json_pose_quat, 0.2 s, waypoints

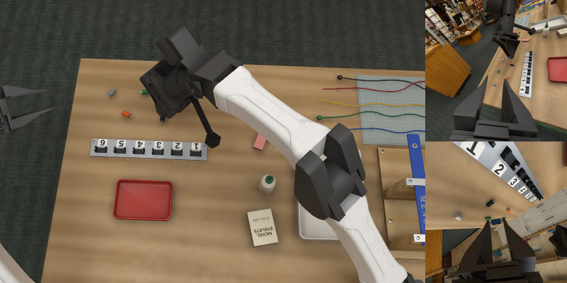R 492 89 61, 29 55 -78, -71 67 21, 27. L 476 305 171, 33 -89 -31, -83 -12 -54, 32. Camera 80 35 889, 37 -5 -93, -10 -100 1
{"right": {"position": [0.492, 0.089, 0.061], "rotation": [0.249, -0.344, 0.879, 0.217], "gripper": 0.027}, "left": {"position": [0.476, 0.305, 0.171], "rotation": [0.176, 0.499, -0.639, 0.558], "gripper": 0.032}}

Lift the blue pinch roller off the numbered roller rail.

{"right": {"position": [0.501, 0.109, 0.073], "rotation": [0.267, -0.306, 0.871, 0.276], "gripper": 0.024}, "left": {"position": [0.477, 0.305, 0.171], "rotation": [0.174, 0.498, -0.640, 0.559]}}
